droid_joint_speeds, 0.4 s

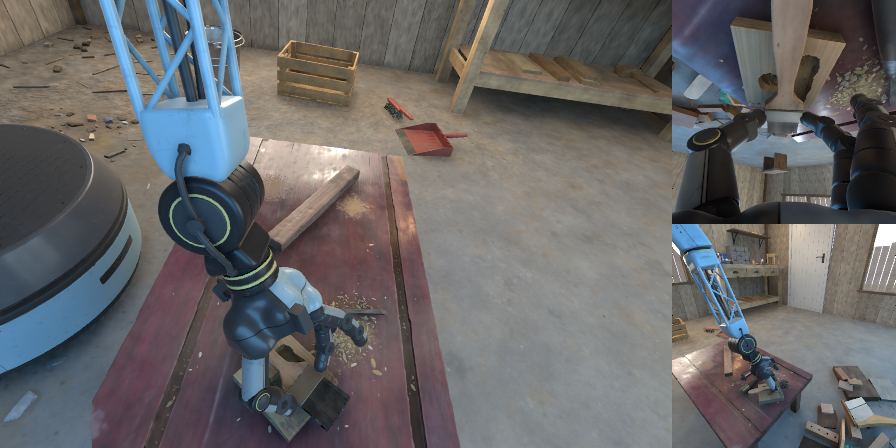R joints 13 75 -12 92 -13 -14 -56, 765 -314 59, 39 -24 -89, 56 83 2, 46, tips 0 -36 175, 30 95 176, 0 33 178, -30 94 176. Torso joints 274. Camera 757 -499 533, 6 72 -69, 99 3 13

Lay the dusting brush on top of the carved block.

[0.00, 0.01, 0.00, 0.00, 0.01, -0.01, 0.00, 0.80, 0.000, 0.000, 0.000, 0.000, 0.000, 0.000, 0.000, 0.000, 0.000, 0.000, 0.000, 0.000, 0.000]
